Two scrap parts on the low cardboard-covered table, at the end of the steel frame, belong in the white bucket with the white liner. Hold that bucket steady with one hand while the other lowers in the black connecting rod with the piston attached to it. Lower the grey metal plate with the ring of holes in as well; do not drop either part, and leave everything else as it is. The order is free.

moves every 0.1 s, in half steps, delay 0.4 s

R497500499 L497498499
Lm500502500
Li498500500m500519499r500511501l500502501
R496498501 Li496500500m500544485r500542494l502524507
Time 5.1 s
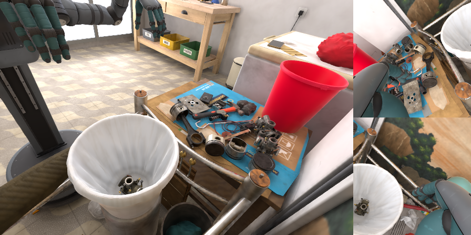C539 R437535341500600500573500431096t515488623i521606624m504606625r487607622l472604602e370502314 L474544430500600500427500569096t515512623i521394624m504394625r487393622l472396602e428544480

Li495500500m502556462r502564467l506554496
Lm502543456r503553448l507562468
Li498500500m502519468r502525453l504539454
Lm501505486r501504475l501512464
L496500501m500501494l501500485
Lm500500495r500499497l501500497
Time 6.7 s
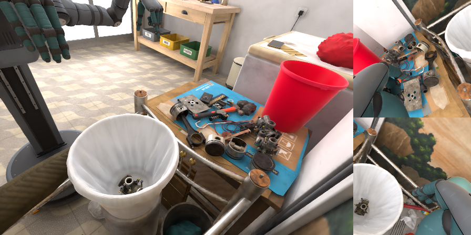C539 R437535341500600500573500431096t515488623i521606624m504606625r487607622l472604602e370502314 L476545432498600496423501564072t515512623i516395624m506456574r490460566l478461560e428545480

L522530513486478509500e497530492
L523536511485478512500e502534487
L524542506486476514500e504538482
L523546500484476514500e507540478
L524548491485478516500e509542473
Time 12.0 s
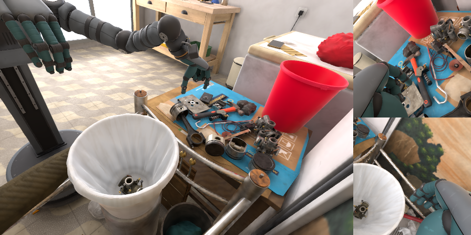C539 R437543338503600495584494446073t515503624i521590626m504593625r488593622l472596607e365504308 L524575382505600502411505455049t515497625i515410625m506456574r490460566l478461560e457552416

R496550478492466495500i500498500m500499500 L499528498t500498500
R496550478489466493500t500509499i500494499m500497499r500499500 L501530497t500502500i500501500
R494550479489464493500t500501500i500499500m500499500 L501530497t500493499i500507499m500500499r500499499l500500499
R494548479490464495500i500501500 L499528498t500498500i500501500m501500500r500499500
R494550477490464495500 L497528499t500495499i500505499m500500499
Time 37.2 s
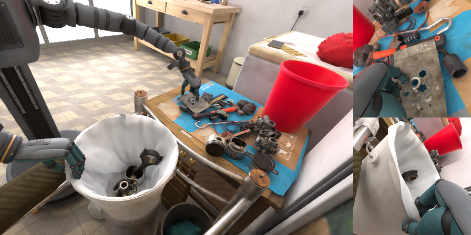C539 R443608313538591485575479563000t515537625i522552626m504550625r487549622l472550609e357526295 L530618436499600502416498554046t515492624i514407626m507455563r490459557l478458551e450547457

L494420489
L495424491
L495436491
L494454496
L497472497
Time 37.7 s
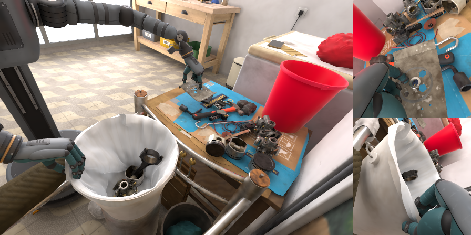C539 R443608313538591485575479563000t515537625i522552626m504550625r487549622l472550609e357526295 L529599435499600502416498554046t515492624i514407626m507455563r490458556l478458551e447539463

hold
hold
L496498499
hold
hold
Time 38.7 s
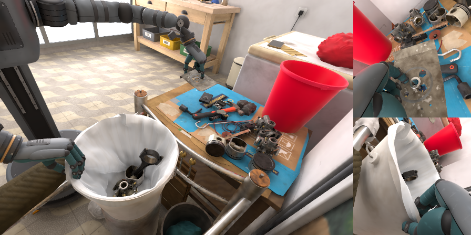C539 R443608313538591485575479563000t515537625i522552626m504550625r487549622l472550609e357526295 L529586433499600502416498554046t515492624i514407626m507455563r490458556l478458551e446536464

L438498412497500510500
L435496409497498510500
L435496409496498508500
L437496410496498508500
L437498410497498510500
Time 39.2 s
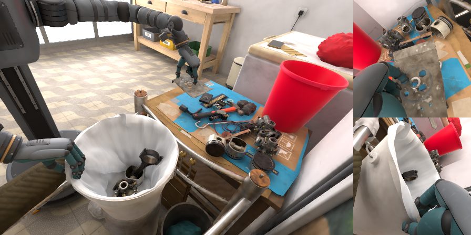C539 R443608313538591485575479563000t515537625i522552626m504550625r487549622l472550609e357526295 L518586417494600501416495553046t515492624i514407626m507455563r490458556l478458551e444536466

L437496410497498510500e526502465
L437496410495498510500e527500458
L437496410495500508500e527502452
L436498411496500508500
L436498413497498510500
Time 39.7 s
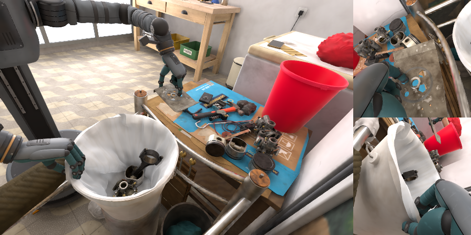C539 R443608313538591485575479563000t515537625i522552626m504550625r487549622l472550609e357526296 L500587392486599499415488552046t515492624i514407626m507455563r490458556l478458551e447537462

L436498411497498510500
L438498412496498508500
L438500412496500508500e519504425
L443512419498500505500e515504424
L448524427498498505500
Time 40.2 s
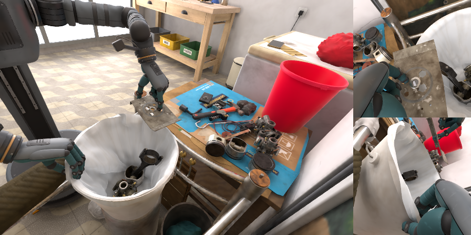C539 R443608313538591485575479563000t515537625i522552626m504550625r487549622l472550609e357526295 L483586367477597496416482551046t515492624i514407626m507455563r490458556l478458551e454538449

L458544443
L468558458498500501500
L475568473
L483574483
L488578490
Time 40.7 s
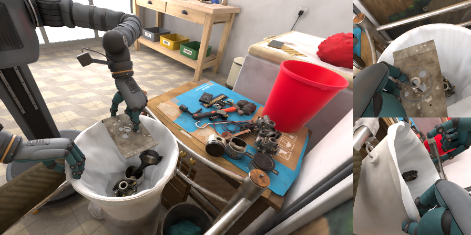C539 R443608313538591485575479563000t516537625i522552626m504550625r487549622l472550609e357526296 L468591344470595494417477550045t515492624i514407626m507455563r490458556l478458551e459540430

L489576493
L492572496e492530484
L495570498e492526484
L496566499t501469495i503528499r500499500
L494560502
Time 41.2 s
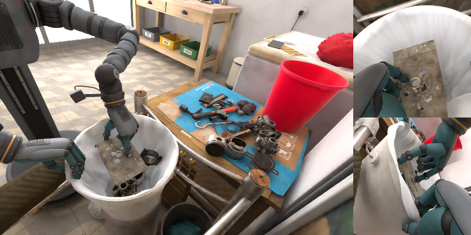C539 R443608313538591485575479563000t516537625i522552626m504550625r487549622l472550609e357526295 L462611338470595494417477551045t515492624i514407626m507455563r490458556l478458551e458550422

L496554501
L498550501
L498542501
L496534501
L499526503t503467494i502531498
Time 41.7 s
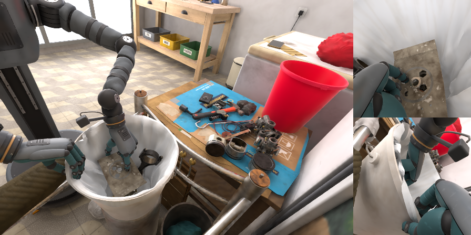C539 R443608313538591485575479563000t516537625i522552626m504550625r487549622l472550609e357526295 L461630338470595494417477551045t515492624i515408626m507455563r490457556l478458551e456558419

L498520501
L498512501
L497506503
L499502503t502466494i501530497
hold
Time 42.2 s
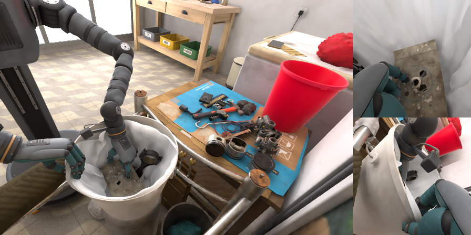C539 R443608313538591485575479563000t516537625i522552626m504550625r487549622l472550609e357526295 L461641338470595493417477551045t515492624i515408626m507455563r490457556l478458551e453564417

L498500501
Lt503464493i503530497
hold
L498498501t503466494i503529498
Lt501479498i500518500m500501504r500501502l501501502
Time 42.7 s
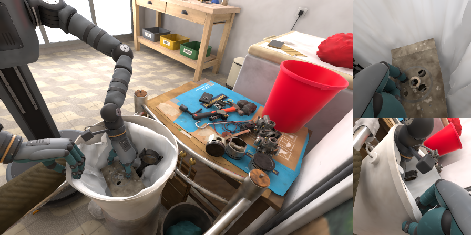C539 R443608313538591485575479563000t516537625i522552626m504550625r487549622l472550609e357526295 L461643338470595493417478551044t514492624i515411625m507455563r490457556l478458551e452565417

Lt501498500i500503501m500501509r500501504l501501503
Lt500507500i499496500m499500508r500502505l500502505
Lt501507500i500496500m499500506r500501504
Lt501507500i500496500m500500504
Lt500503500r500500502l500500502
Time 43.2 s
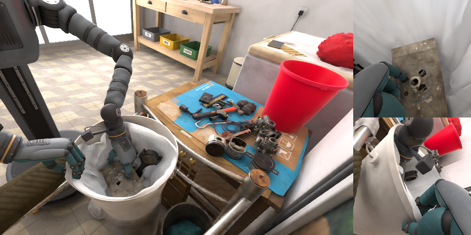C539 R443608313538591485575479563000t516537625i522552626m504550625r487549622l472550609e357526296 L461643338470595493417478551044t514493624i515411625m507456565r490458557l479459552e452565416

Lr500500502
Lt499499500r500500502l501500502
L498494501t500499500i500502501r500500502
L498490501r500500502l501500501
L498484501i500503501l500500501
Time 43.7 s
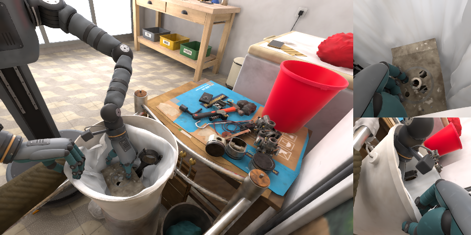C539 R443608313538591485575479563000t516537625i522552626m504550625r487549622l472550609e357526296 L461643338470595493417478551055t515501624i515404625m506456574r490459563l478461557e452565416

Rt504533484i497480491m501492495r500499499l500501500 L498478501i500504500r500501501
Rt501516493i499497498m500504499r500508501l498508502 L497474499
Rt500490499i501516500m499520501r500520501l498521502 L496474499
Rt499477500i499525499m499524501r499526501l500528500 L497478499i500499500e506484498
Rt499472501i499526499m500519500r501519499l501522499 L498484501
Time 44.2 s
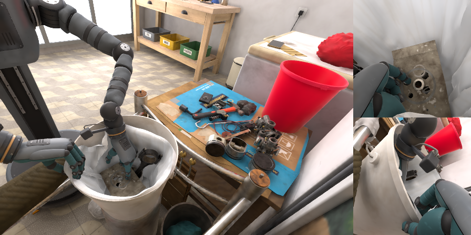C539 R443608313538591485575479563000t516537625i522552626m504550625r487549622l472550609e357526295 L461640338470595493417478551054t515500624i515404626m507456574r490459565l479461559e453564417

Rt500481501i499516499m500513499r501508498
Rt500494500r501506498l501506499
L498498501
hold
Ri500499500r500502500
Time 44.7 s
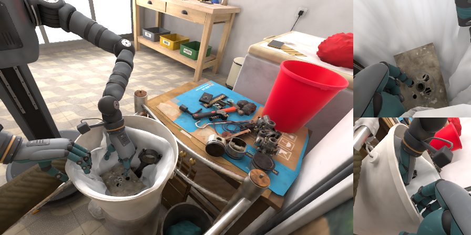C539 R443608313538591485575479563044t515516624i521577626m504574626r487575623l472578610e357526295 L461635338470595493417478551053t515500624i515407626m507456574r490460566l478461559e454561418

hold
R497498499
L500500500
hold
hold
hold
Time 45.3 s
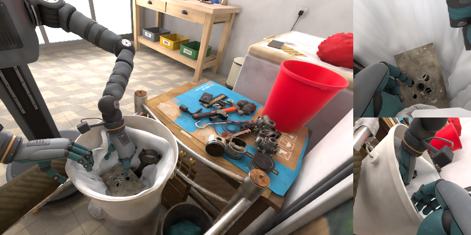C539 R443608313538591485575479563050t515514624i521579625m504579625r487580621l473582609e357526295 L461635338470595493417478551053t515500624i515407626m507456574r490460566l478461559e454560418

hold
hold
hold
hold
hold
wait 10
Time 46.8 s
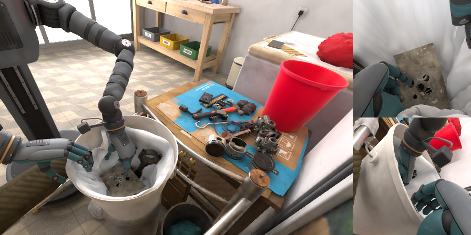C539 R443608313538591485575479562050t515514624i521579625m504579625r487580621l473582609e357526296 L461635338470595493417478551053t515500624i515407626m507456574r490460566l478461559e454561418

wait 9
Rt500499500i500501500m500501500r500501500l500501500 L498492501t500499500
R496498501 L500482500t500493501i500507501m500500499
R492492503 L502468499t500498500i500501500m499500500
R488486502e490492497 L504456499t500496500i500503500
R484474504e486484497 L506444498t500488500i500511500m500500498r500499498l501500498
R481464507e482472498 L506436498t500500499i500499500m500500501r500499500l501500500
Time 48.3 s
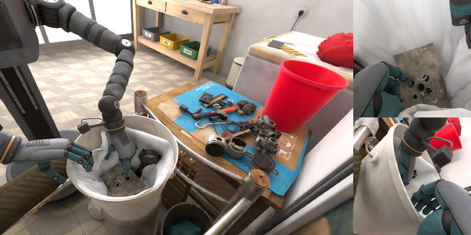C539 R443608313538591485575479562050t515514624i521579625m504579625r487580621l473582609e357526296 L461634338470595493417478551053t515500624i515407626m507456574r490460566l478461559e454560418

R477452508e482458502 L506426500t500503499i500498499r500500501
R474444510e481448507 L509416501l500500501
R472436504e477436513 L508408505t500504500
R470434498 L507404508i500499500
R468438493 L506410517
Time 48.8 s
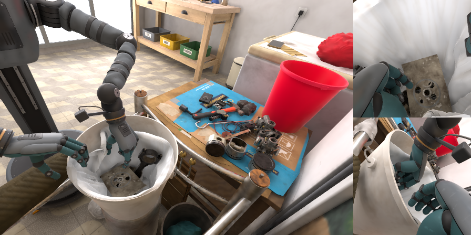C539 R440602314538591485575479562052t515513624i521580625m504580625r487581621l473583609e353522294 L462622337471595493417478551038t515489625i515416626m506456573r490459565l479461558e457555419

R471444489e472450517 L504416524
R477456489e470474506 L501424538
R482470492e478486504 L498430554
R490484495e490494502 L496436572
Re500498500 L492440584
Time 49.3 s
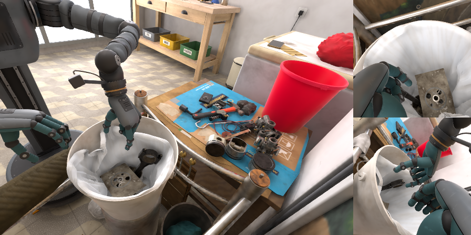C539 R432585314539591485575479562052t515513624i521580625m504580625r487581621l473583609e345505298 L465597339471595493417478551049t515497624i515410625m506456575r490460566l479461559e459544423

R498498501 L491448580
L491454569
L494466553
L495478534
L495488517
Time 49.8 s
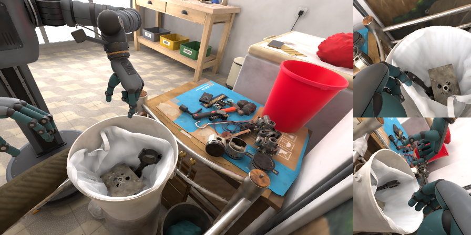C539 R429578311538591485575479562052t515513624i521580625m504580625r487581621l473583609e339501299 L465578355471595493417478551049t515497624i515410625m506456575r490460566l479461559e458536439

hold
hold
hold
L498500501
hold
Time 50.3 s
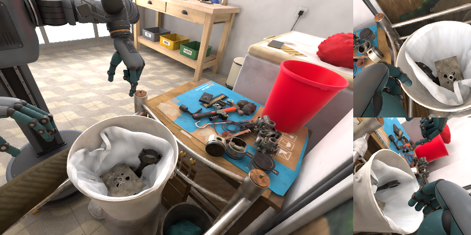C539 R429578312538591485575479562052t515513624i521580625m504580625r487581621l473583609e339501299 L463570368471595493417478551049t515497624i515410625m506456575r490460566l479461559e454534450

hold
hold
hold
hold
hold
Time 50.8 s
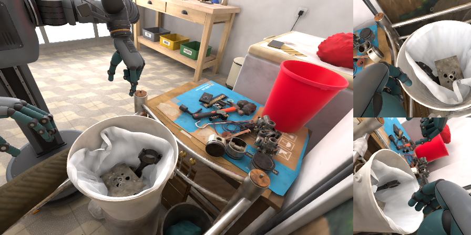C539 R429578312538591485575479562052t515513624i521580625m504580625r487581621l473583609e339501299 L463570368470595493417478551049t515497624i515410625m506456575r490460566l479461559e454534450

hold
hold
hold
hold
hold
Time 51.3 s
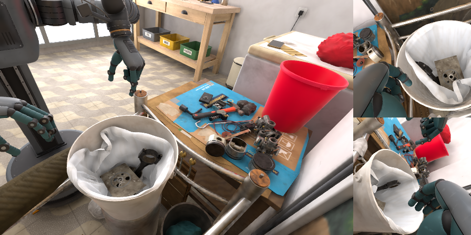C539 R429578312538591485575479562052t515513624i521580625m504580625r487581621l473583609e339501299 L463570368470595493417478551049t515497624i515410625m506456575r490460566l479461559e454534450

done
